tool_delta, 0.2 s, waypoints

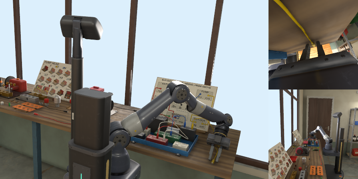R 448 659 1187, -34 71 -62, 88 0 -48, 24. Base. Camera 674, 2 26 96, 100 -7 0

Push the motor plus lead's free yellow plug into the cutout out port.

R501500502500500500476 B500500500
